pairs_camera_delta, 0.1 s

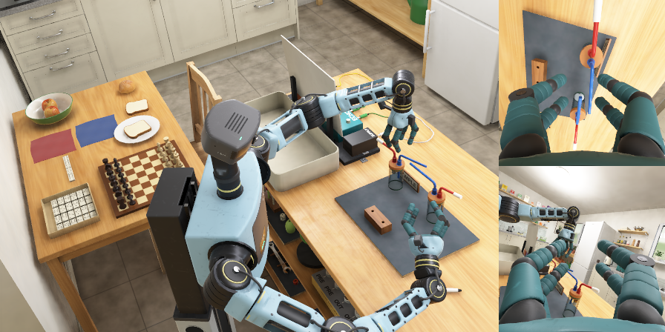R 471 116 1503, 9 -90 42, 86 -14 -50, 40, tips 18 -28 131, 19 28 131, -19 28 131, -19 -28 131. L 490 -76 1822, 12 78 62, 79 -45 42, 39, tips 19 28 131, 19 -28 131, -19 -28 131, -19 27 131. Base. Camera 1394, -13 -76 -64

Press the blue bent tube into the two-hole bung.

R: position x=+0 y=+0 z=+0 rotation rx=-0.1 ry=+0.0 rz=+0.0 grip=+1 thumb thumb_x=+0 thumb_y=+0 thumb_z=+0 index index_x=+0 index_y=+1 index_z=+0 middle middle_x=+0 middle_y=+0 middle_z=+0 ring ring_x=+0 ring_y=+0 ring_z=+0 | L: position x=-11 y=-6 z=-9 rotation rx=-0.1 ry=-0.2 rz=+0.3 grip=-1 thumb thumb_x=+0 thumb_y=+0 thumb_z=+0 index index_x=+0 index_y=+0 index_z=+0 middle middle_x=+0 middle_y=+0 middle_z=+0 ring ring_x=+0 ring_y=+0 ring_z=+0 | base forward=+0 left=+0 turn_left=+0.0
